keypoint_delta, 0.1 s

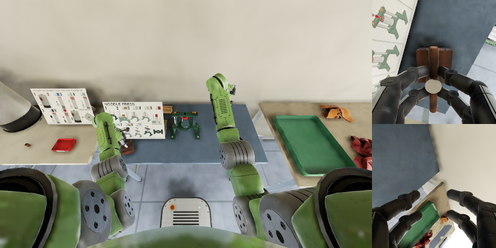R 269 525 580, 53 71 47, 22 -65 73, 40, tips 18 -28 146, 18 28 146, -18 28 146, -18 -28 146. L -436 774 393, 0 100 0, 34 0 -94, 7, tips 18 10 146, 18 -12 147, -18 -12 146, -18 11 145. Base. Head 0 54. Camera 886, 0 82 58, 100 0 0

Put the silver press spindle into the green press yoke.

R500500500t500500500i500500500m500499500r500500500 L500476499498500507503500494t500472484i500539475m500536477r500465478 B500500500
